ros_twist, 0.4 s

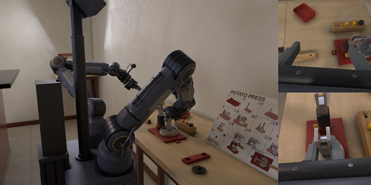R 440 62 100, 1 77 -64, 100 -2 0, 22. L 386 267 219, 75 -16 -65, -21 -98 0, 101. Base. Camera -207 -1024 500, 39 90 -20, 91 -40 -2

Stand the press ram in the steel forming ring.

right_twist: {linear: {x: 0.001, y: 0.000, z: 0.000}, angular: {x: -0.01, y: 0.01, z: 0.00}}
right_gripper: {position: 0.038}
left_twist: {linear: {x: 0.000, y: 0.000, z: 0.000}, angular: {x: 0.00, y: 0.00, z: 0.00}}
left_gripper: {position: 0.101}
cmd_vel: {linear: {x: 0.000, y: 0.000}, angular: {z: 0.000}}
